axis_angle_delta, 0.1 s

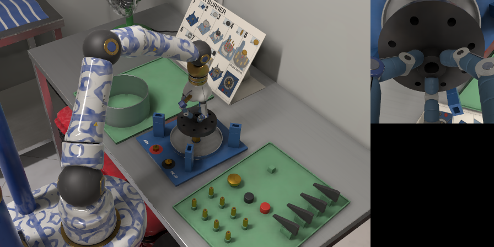R 541 177 138, 0 2 -100, 12 99 2, 25, tips 0 -19 145, 16 9 146, -21 11 146. Base. Camera -149 -734 1175, 42 59 -69, 82 -58 0

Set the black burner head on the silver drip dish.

position: -0.1 0.0 -0.3; rotation: -0.05 -0.90 0.44 0.7; gripper: 1.0; thumb: -0.1 2.1 -1.1; index: -3.0 -1.2 -2.0; middle: 3.3 -1.8 -2.4
base: 0.0 0.0 0.0
